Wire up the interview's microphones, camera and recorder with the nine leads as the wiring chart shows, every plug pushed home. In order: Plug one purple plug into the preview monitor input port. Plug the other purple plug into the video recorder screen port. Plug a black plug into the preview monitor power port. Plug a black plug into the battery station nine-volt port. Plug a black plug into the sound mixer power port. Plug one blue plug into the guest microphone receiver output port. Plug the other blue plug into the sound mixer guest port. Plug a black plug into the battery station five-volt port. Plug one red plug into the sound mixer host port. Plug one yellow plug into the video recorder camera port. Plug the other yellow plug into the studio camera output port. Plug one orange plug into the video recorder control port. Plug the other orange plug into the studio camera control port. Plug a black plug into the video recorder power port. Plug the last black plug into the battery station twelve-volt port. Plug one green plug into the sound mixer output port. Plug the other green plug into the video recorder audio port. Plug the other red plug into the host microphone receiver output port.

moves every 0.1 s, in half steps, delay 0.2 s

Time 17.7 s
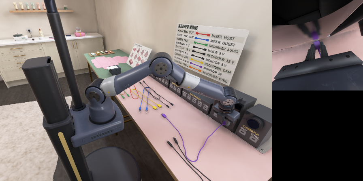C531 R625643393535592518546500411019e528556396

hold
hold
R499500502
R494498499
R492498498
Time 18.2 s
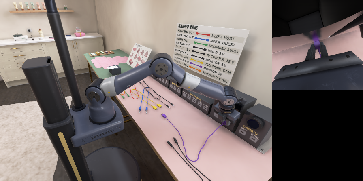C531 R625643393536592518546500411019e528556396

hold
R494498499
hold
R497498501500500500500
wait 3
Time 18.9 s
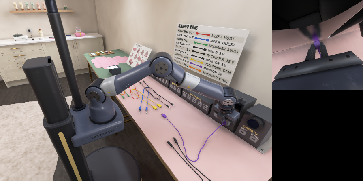C531 R625643393537591519546500411019e528555396

R496498498500500500516
hold
hold
hold
R497496501
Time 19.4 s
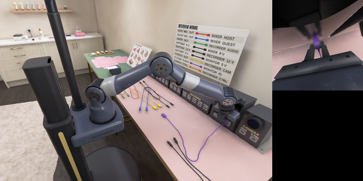C531 R625643393537591519546500411033e528555396

R492488498
R483476494
R467458490
R452444493500498500500
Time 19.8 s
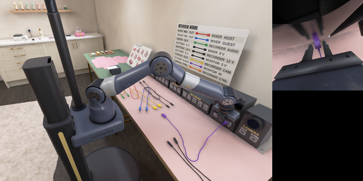C531 R624641393537591519546500411035e526553396

R430448509500482500500
R411466529500462500500
R403482540500448500500
R404494543500440500500
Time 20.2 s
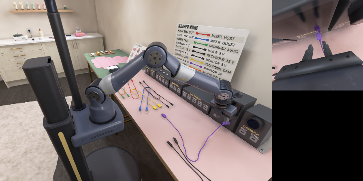C531 R612632393535591522554499416035e516538396

R405500541501438503500
R405504541501436503500
R407504542500436500500
R407504542500438500500
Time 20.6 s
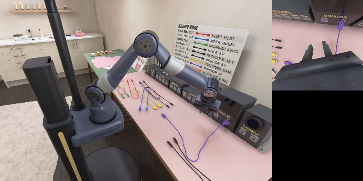C531 R591630402522591535585500447035e509530397

R405506541502438501500
R404510539502436501500
R407516538502438501500
R408522536499438502500
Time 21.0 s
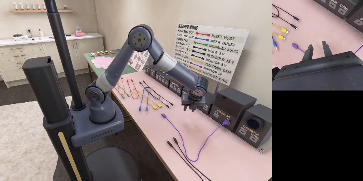C531 R571632411504591542600500491035e504526400

R414530532499444502500
R419534531500452500500
R433532526502470501500
R452526518500488500500
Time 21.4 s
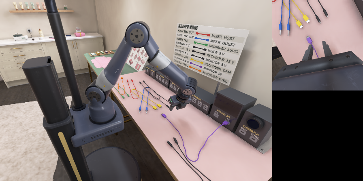C531 R552638419486591539594500534035e502524404

R475514510
R489504503
hold
hold
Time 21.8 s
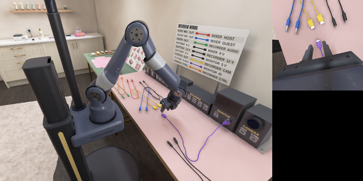C531 R543642423482591538590500543035e501523405

hold
hold
R500500500
R503502499
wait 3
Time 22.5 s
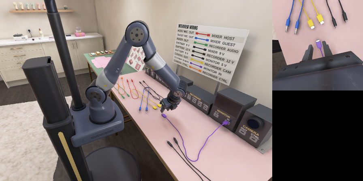C531 R544643422482591538590500543035e502524405

R501516498500496500500
R502534496500494500500
R502542496
R501538498500498500500
R500530500
